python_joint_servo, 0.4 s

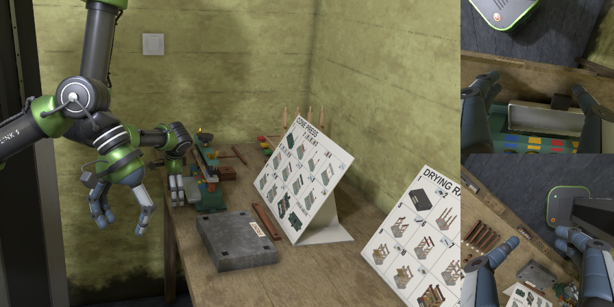R joints -36 -16 136 -19 -85 -154, 352 -67 276, 0 0 -100, -99 -11 0, 57, tips 0 -38 145, 12 37 146, -12 36 146. L joints 85 -22 99 -38 -56 -110, 47 484 27, 1 1 -100, -75 66 -1, 115, tips 0 67 146, 12 -66 147, -12 -66 147. Torso joints 788. Base. Camera 874 -600 700, -46 81 -36, 86 51 5
right.servo_j([-0.631, -0.275, 2.379, -0.330, -1.481, -2.696])
right.gripper.move(0.057)
right.move_thumb(0.000, -0.038, 0.145)
right.move_index(0.012, 0.037, 0.146)
right.move_middle(-0.012, 0.036, 0.146)
left.servo_j([1.492, -0.390, 1.721, -0.655, -0.974, -1.928])
left.gripper.move(0.115)
left.move_thumb(0.000, 0.067, 0.146)
left.move_index(0.012, -0.066, 0.147)
left.move_middle(-0.012, -0.066, 0.147)
torso.move(0.788)
base.move(0.000, 0.000, 0.000)

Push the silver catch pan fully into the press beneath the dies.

left.servo_j([1.433, -0.436, 1.748, -0.675, -0.963, -1.923])
left.move_index(0.012, -0.065, 0.147)
